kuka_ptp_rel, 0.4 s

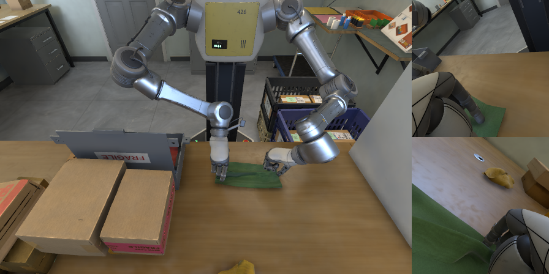R joints 75 34 -108 110 26 -71 118, 595 -31 16, 0 0 -100, 100 -3 0, 37, tips 13 14 134, 16 87 135, 6 47 80, -11 44 71. L joints 44 37 -41 87 92 -91 -79, 586 172 17, 0 0 -100, 56 83 0, 13, tips 15 -30 134, 16 -71 135, 7 -47 81, -11 -43 71. Torso joints 698. Base. Camera 1099 -71 682, -72 -3 -69, -3 100 -1

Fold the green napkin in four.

R: PTP_REL {A1 -0.21, A2 0.05, A3 -0.01, A4 0.70, A5 -0.32, A6 -0.64, A7 0.33}
R: GRIP(22.8)
R: SET_thumb({thumb_x 1.2, thumb_y 13.0, thumb_z -1.0})
R: SET_index({index_x 1.0, index_y -12.7, index_z -1.0})
R: SET_middle({middle_x 0.0, middle_y 0.0, middle_z -2.9})
R: SET_ring({ring_x 0.0, ring_y 0.0, ring_z -3.5})
L: PTP_REL {A1 0.12, A2 -0.06, A3 0.01, A4 -0.30, A5 0.02, A6 -0.05, A7 -0.18}
L: GRIP(14.8)
L: SET_thumb({thumb_x -0.3, thumb_y 1.6, thumb_z -0.1})
L: SET_index({index_x 0.1, index_y -1.6, index_z 0.0})
